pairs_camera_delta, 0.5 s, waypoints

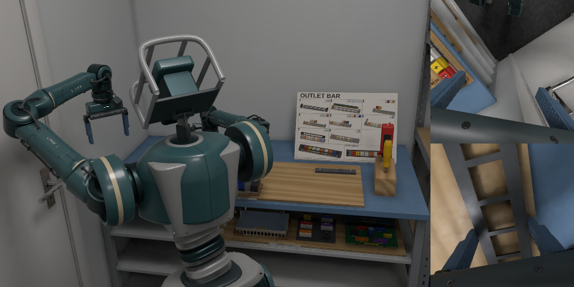R -14 68 1972, 6 92 38, 24 -38 89, 75. L -352 -25 1502, 6 92 38, -87 23 -44, 110. Base. Camera 836, -6 -92 -38

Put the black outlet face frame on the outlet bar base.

R: position x=-3 y=-35 z=-18 grip=-10 | L: position x=+0 y=+0 z=+0 | base forward=+0 left=+0 turn_left=+0.0
